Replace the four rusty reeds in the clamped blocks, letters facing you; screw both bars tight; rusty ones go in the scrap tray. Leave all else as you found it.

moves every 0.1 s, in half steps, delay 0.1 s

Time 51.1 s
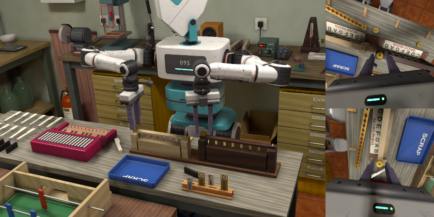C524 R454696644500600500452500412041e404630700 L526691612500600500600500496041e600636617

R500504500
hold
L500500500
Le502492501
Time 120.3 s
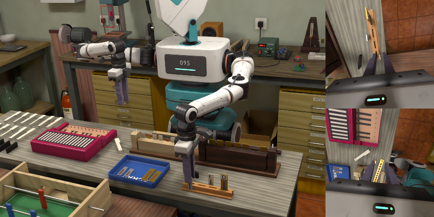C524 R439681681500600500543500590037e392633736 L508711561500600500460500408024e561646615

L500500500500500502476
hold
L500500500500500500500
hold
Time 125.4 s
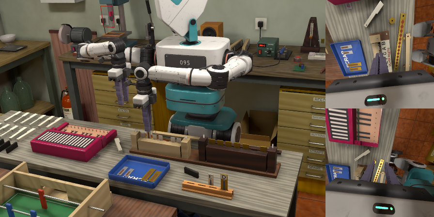C524 R439681681500600500543500590037e392633736 L468697638500600501541500591002e542637623

hold
hold
hold
L500508500
L500518500
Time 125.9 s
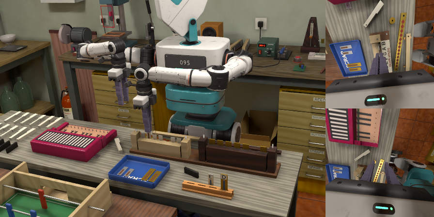C524 R439681681500600500543500590037e392633736 L468698638500600500541500591002e542637622

L500526500
L500526500
L500522500
L500516500500500500522
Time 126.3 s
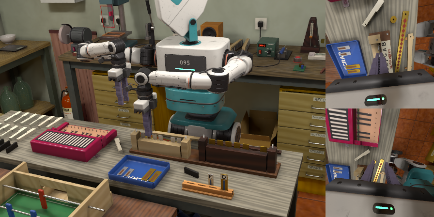C524 R439681681500600500543500590037e392633736 L468704638500600500541500591002e542640622

hold
hold
hold
L500498500
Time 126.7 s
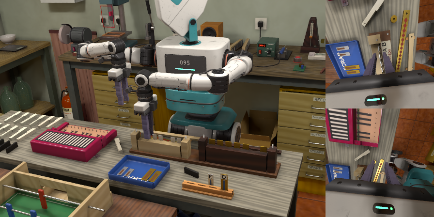C524 R439681681500600500543500590037e392633736 L468705638500600500541500591024e542641622

L500482500
L500462500500496500500
L502436500500476500500
L505418495500454500500
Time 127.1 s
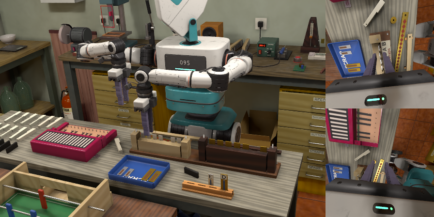C524 R439681681500600500543500590037e392633736 L469696638500600500534500594024e542636622

L520426474500434500500
L539448451500420500500
L552472431500418500500
L560492421500422500500
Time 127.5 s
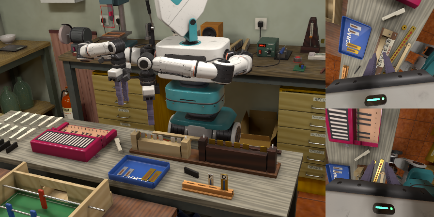C524 R439681681500600500543500590037e392633736 L476684628500600500478500598024e550630620

L565500415502424500500
L565500415502424500500
L565502415500424500500
L565502415500424498500
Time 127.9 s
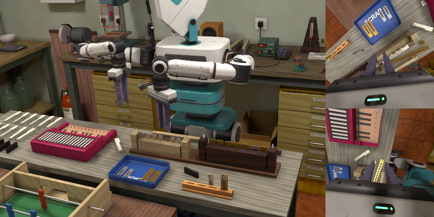C524 R439681681500600500543500590037e392633737 L490684609499600500428499569024e565630616

L565500415500424498500
L563500416500424500500
L563500414498424500500
L564500413498424499500
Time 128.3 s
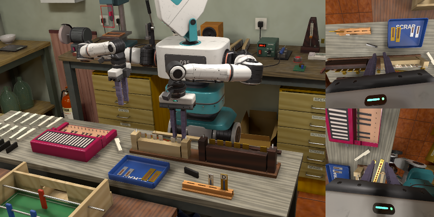C524 R439681681500600500543500590037e392633737 L505684590499600500401499517024e575630614

L565500415500424498500
L565500415500424500500
L563500416500424500500
L560506421498424500500
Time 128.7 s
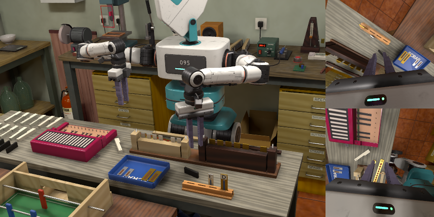C524 R439681681500600500543500590037e392633736 L519684572500600501409500459024e580631614

L548530436498422499500
L534552454500422498500
L516554475500440500500
L504542493498464500500
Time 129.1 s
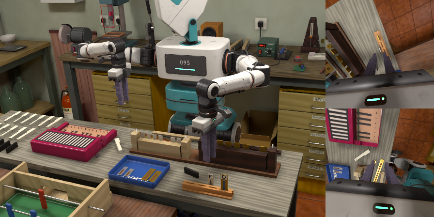C524 R439681681500600500543500590037e392633736 L527693561500600501444500417024e580635614

L500522500498484500500
L500506500
L500502500500500500500
hold
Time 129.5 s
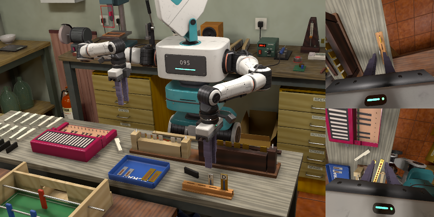C524 R439681681500600500543500590037e392633736 L528696561500600500450500413024e581636613

hold
hold
L500512500500498500500
L500526500
L500544500500498500500
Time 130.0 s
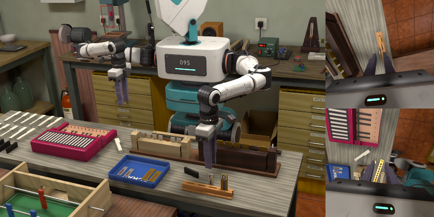C524 R439681681500600500543500590037e392633736 L527698561500600500451500413024e581638613

L500552500500496500500
L500548500
L500532500
L500516500
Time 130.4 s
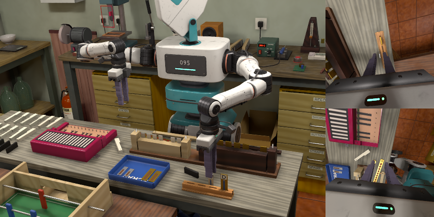C524 R439681681500600500543500590037e392633736 L528708561500600500453500412024e582642613

hold
hold
L500500500500500500476
hold
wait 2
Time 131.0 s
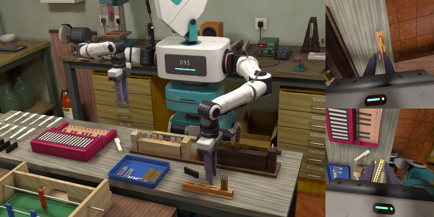C524 R439681681500600500543500590037e392633736 L528710561500600500453500412016e582642613

hold
hold
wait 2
L500484500
L500464500
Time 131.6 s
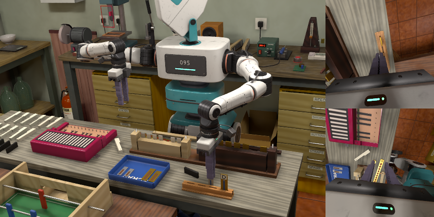C524 R439681681500600500543500590037e392633736 L528709561500600500453500412002e582642613

L500448500500502500500
L501438504500506500500
L506428517500528498500e514462507
L515422533500554498500e529460507
